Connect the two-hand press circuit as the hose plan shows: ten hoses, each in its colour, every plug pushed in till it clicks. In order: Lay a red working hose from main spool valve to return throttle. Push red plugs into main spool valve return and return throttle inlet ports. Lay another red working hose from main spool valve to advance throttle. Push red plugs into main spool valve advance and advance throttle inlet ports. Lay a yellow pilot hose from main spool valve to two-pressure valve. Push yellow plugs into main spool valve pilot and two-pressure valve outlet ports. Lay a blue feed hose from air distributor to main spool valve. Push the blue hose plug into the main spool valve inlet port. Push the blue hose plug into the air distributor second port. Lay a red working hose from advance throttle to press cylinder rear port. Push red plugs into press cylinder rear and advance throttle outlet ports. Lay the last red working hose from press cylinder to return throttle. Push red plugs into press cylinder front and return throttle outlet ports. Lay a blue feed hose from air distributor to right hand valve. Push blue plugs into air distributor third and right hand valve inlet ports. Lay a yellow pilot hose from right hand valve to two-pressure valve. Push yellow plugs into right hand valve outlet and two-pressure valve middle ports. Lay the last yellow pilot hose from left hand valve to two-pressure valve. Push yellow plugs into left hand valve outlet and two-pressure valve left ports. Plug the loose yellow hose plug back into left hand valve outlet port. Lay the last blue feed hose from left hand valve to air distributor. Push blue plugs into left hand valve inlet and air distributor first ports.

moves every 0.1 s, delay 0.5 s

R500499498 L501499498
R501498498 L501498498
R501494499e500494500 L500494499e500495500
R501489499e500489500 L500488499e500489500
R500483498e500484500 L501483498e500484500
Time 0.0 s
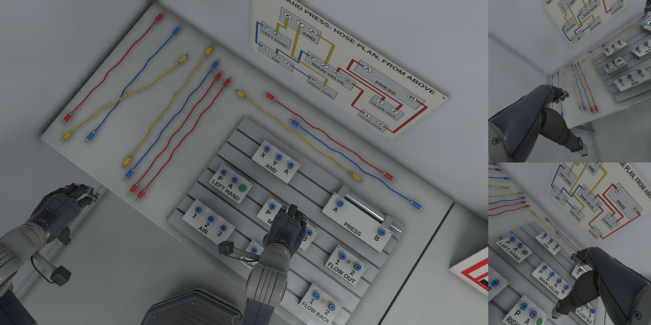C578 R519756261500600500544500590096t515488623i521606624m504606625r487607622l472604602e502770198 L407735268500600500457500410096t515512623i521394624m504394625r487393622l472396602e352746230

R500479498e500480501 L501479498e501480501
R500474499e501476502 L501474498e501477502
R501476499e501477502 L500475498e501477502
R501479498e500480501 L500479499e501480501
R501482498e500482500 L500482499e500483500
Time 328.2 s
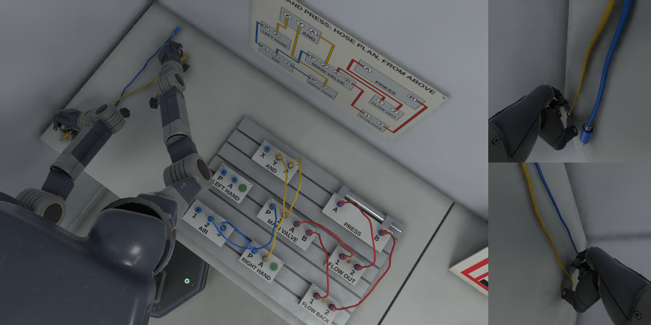C578 R449814400544580541432499574002t518534606i519557608m507545563r490542556l478542551e466744292 L362813337446569452567501425002t518465606i518442608m507455563r490458556l478458550e375751274

hold
hold
Re496501499
Re492503497
Re490503497
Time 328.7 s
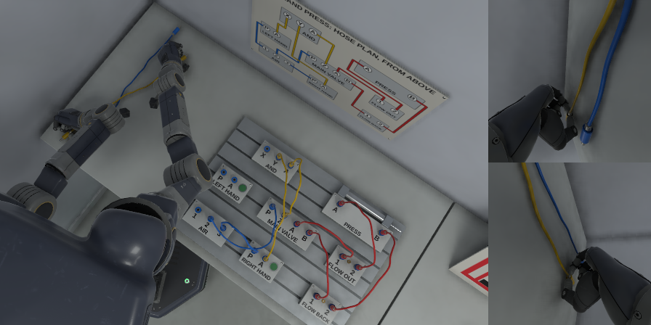C578 R449814400544580541432499574002t518534606i519557608m507545563r490542556l478542551e466744292 L362813337446569452567500425002t518466606i518442608m507455563r490458556l478458550e370753276

R499501498e490502498
Re492501498
hold
hold
hold
Le495501504
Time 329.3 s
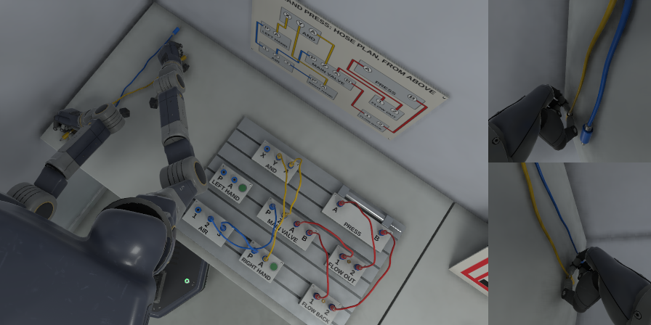C578 R449814400544580541432499574002t518534606i519557608m507545563r490542556l478542551e462745290 L362813337446569452567500425002t518466606i519442608m507455563r490458556l478458550e370753276

Le490502507
Le490502507
Le491502507
Le491502507
Le492501507
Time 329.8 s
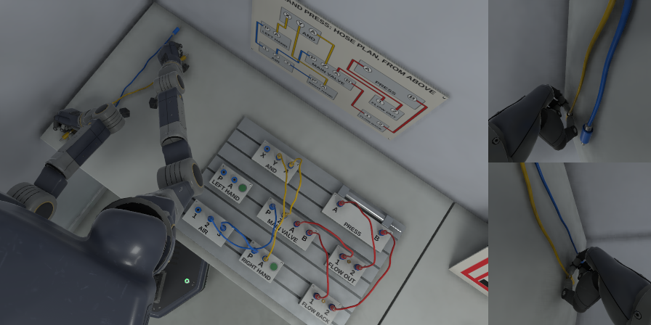C578 R449814400544580541432499574002t518534606i519557608m507545563r490542556l478542551e461745290 L362813337446569452567501425002t518466606i518442608m507455563r490458556l478458550e369753277

Le492501507
Rt502509496r500501500
Le493500507
hold
Le493500508
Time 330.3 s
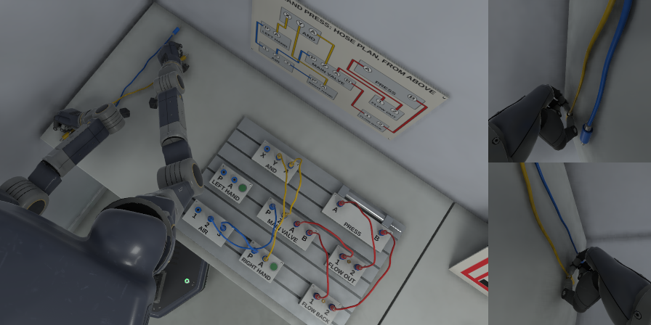C578 R449814400544580541432499574002t518534606i519557608m507545563r490542556l478542551e461745290 L362813337446569452567501425002t518466606i518442608m507455563r490458556l478458550e363754280

hold
Le493500508
Le492500509
Le493499509
Le494499508
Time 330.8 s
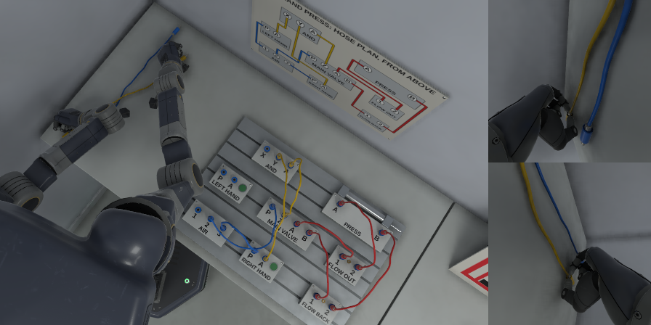C578 R449814400544580541432499574002t518534606i519557608m507545563r490543556l478542551e461745290 L362813337446569452567501425002t518466606i519442608m507455563r490458556l478458550e359754283

Le493499509
Le493499509
Le493499510
Le493498511
Le493497511
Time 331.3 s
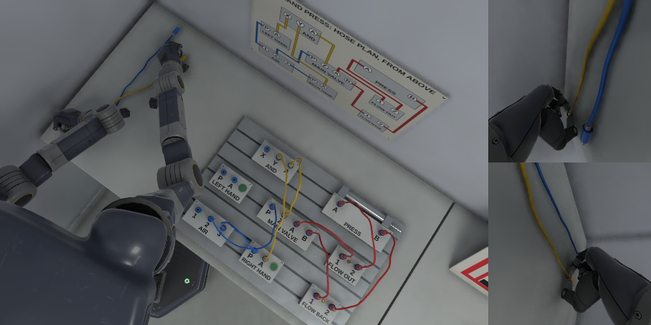C578 R449814400544580541432499573002t518534606i519557608m507545563r490543556l478542551e461745290 L362813337446569452567501425002t518466606i519442608m507455563r490458556l478458550e355754287

Le493497512
Le492497513
Le492496515
R500497497 L501498499e493496513
R499489496 L502490500e495498507
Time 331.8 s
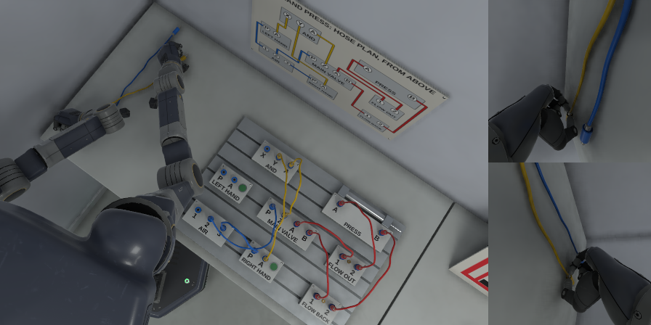C578 R449814400544580541432499573002t518534606i519557608m507545563r490543556l478542551e461745290 L362813337446570452567501425002t518466606i519442608m507455563r490458556l478458550e351753292

R499479496501501501500t502506497i500494497 L502483501500501498500t500493497r500499500
R501474494502503504500t501503498i500496498 L503480501500504495500t500496499i501505497
R505473492503506508500 L502478500499507492500t500497499i501504497
R511473490504509511500m500500501 L501476501498509490500l500500501
R511474486505511513500 L500475502498510489500i501505497
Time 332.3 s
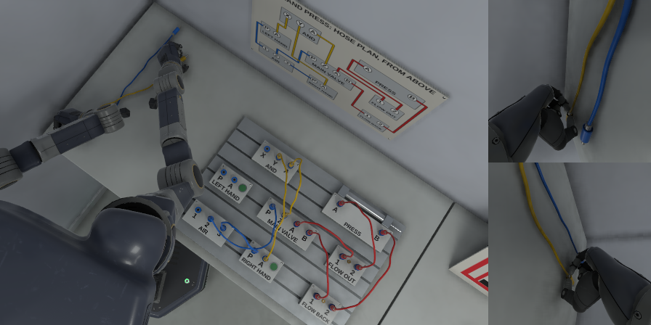C578 R449812400544580541432500573002t519534606i519557608m507545563r490543556l478542551e462746288 L362812337446569452567500425002t518466606i519442608m507455563r490458556l478458550e347752297

R507475481505511514500t500505498 L500473502499511488500t500495498
R503476477505511513500t500506497i501495497 L500472501499511488500t500494498i501506497
R499477475505512513500t500507497i501494497m500500499 L499471501499511488500t500493497i501507496l501500500
R497478475505511514500t500508496i501493496 L500471502499511488500t500492497i501508496
R496478475505511513500t500509495i501492496 L502472502499511489500t501492496i502509495
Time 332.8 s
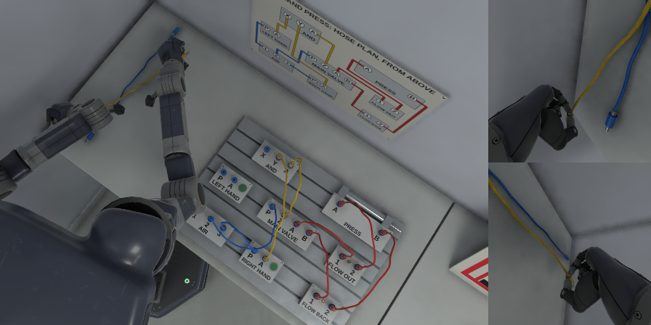C578 R452798395536584541444484581002t520534606i519557608m507545563r490543556l478542551e462751277 L363800338452577457555488417002t518466606i519442607m507455563r490457556l478458551e344754286

R495479475505511513500 L504473501499511489500i502509495
R494480474505511514500 L507473500499511488500t501492497i501508496
R494480474505511513500 L509474499499511488500t500495498i499505497
R494480474504511513500 L512475499499511488500t500496499
R494480474504511514500 L514476499499511488500
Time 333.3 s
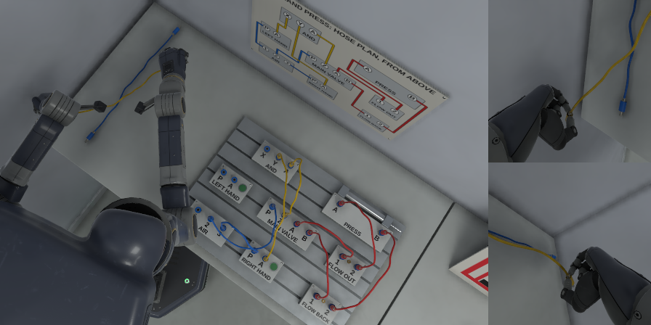C578 R451785382522587543469464588002t519534606i519557608m507545563r490543556l478542551e458755260 L364784340463586465532476408002t517466606i519442608m507455563r490457556l478458551e349755272

R493480474505511514500 L515478498498511488500m500500501
R493480474505511513500 L517479498498511487500
R494480474505511513500 L518479498499510487500t501495498
R494480473505512514500 L519480498499510488500t501494497i501506496
R494480473505512514500 L520482498498511488500t501495498i501506497m500500499e489495521
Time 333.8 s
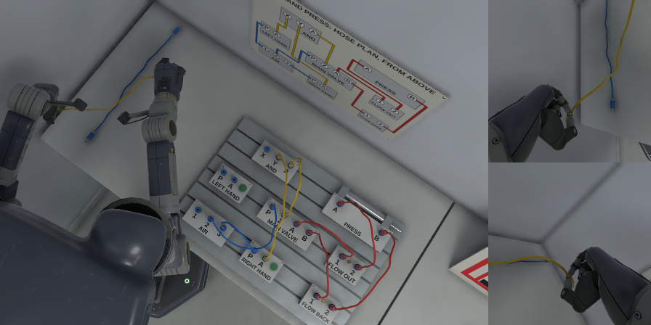C578 R447774368509587548499452588002t519534606i518557608m507545563r490543556l478542551e454754244 L371770341477592470506470405002t517466607i518442608m507455563r490457556l478458551e346755277

R494480474505511514500 L520482498498511487500i501505498e490495519
R494480474505511514500 L519482498499511487500t500494497i501506497
R493480473505511513500 L520482498499511487500t500495498i501505497
R493481473505511513500 L520482498498510488500t500496498
R494481473505511514500 L520482498498510488500
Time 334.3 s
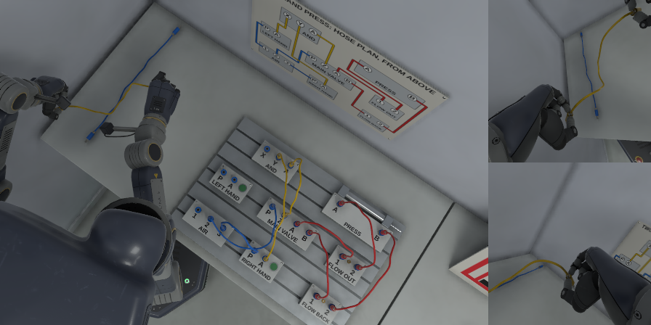C578 R444762353498583556531447579002t519534606i518557608m507545563r490543556l478542551e450750228 L382759340493595470478469407002t517466607i518442608m507455563r490457556l478458551e340753288

R494480474505511514500 L520482498499511487500
R494480474505511514500 L520482498499511487500m500500501
R493481473505511514500 L520483497498511488500t501494498e495494513
R493481473505511513500 L520483498499511488500t501495498i501504498e495494512
R493481474506511513500 L519483498499510487500i501505497e499496509
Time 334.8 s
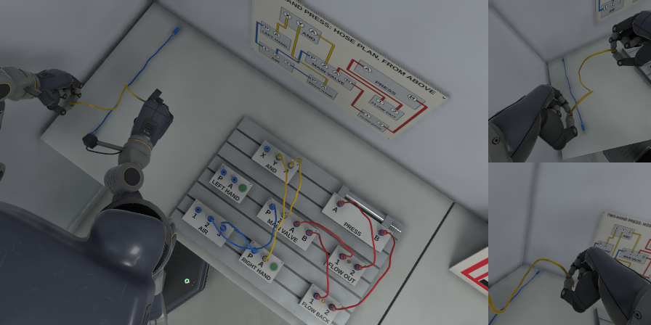C578 R440751339490575565560453564002t519534606i518557608m507545563r490543556l478542551e442741212 L393749339508594467453475415002t517466607i518442608m507455563r490457556l478458551e337750297

R494482476506511514500 L518485498498510487500t500496498i501505498m500500499
R495483477505511514500 L516486499499511487500
R495485479505511513500 L514487499499511487500
R495487481505511513500 L513489499498510488500m500500501
R495489483505510513500e506499498 L512490499499509489500
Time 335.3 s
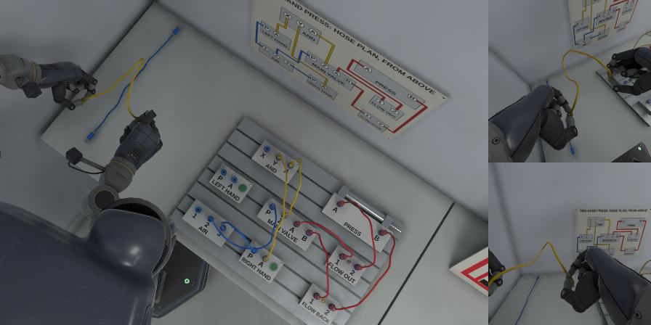C578 R436740325487565575583466545002t519534606i518557608m507545563r490543556l478542551e439728200 L405739338523589462431487428002t518466607i519442608m507455564r490457556l478458551e336747304

R495490485504508511500e510506503 L511491499499508490500
R496493489503506507500e509509505 L508494498499506493500
Re504506504 L504497498
R500500498500500501500t499508496i501493496 L501499499
Rt499505498i501495498r500500499
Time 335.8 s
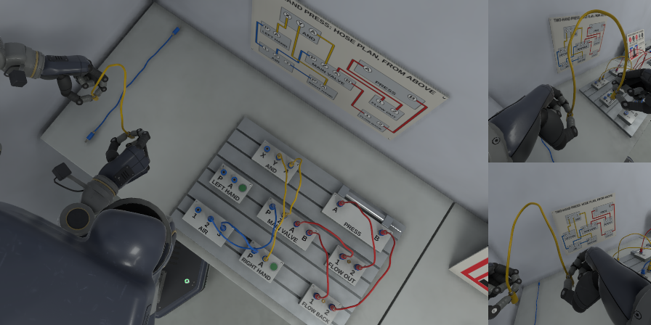C578 R433731315488554583596486523002t519534606i518557608m507545563r490543556l478542551e443724195 L413732338534582454417503444002t518466607i519443608m507455563r490457556l478458551e337746307

Rt499504498i501496498
hold
Rm500500501r500500501 B500500499
B501500492
B503500481
